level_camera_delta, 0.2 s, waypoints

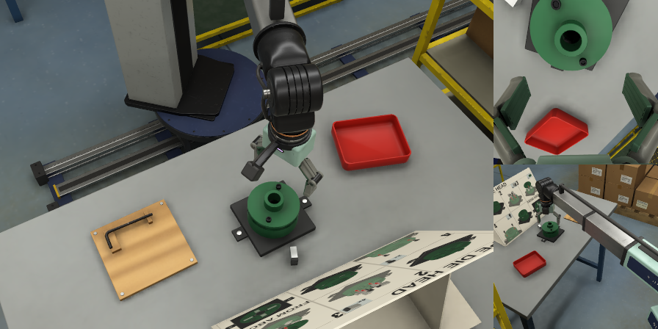R 73 835 545, 0 100 1, -79 0 62, 96. Base. Camera 944, 1 83 56, 100 -1 0

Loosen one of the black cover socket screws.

R505506492499507500500 B500500500
